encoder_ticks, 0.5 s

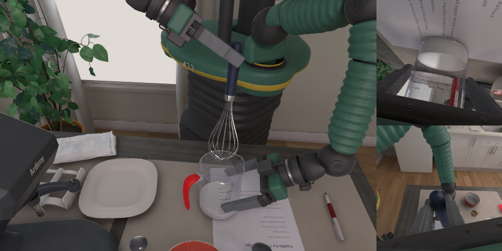R joints -18 45 37 63 32 71 71, 365 311 406, -48 68 -55, 67 69 27, 24. L joints 69 60 13 108 51 54 -159, 398 357 70, 50 -67 -55, 80 60 0, 105. Torso joints 786. Camera 777 620 631, -53 -58 -61, -73 68 -1
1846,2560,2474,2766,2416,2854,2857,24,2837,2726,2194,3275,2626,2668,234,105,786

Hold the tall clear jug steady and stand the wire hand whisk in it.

1845,2562,2474,2765,2418,2853,2856,1,2838,2726,2194,3275,2626,2669,235,99,786
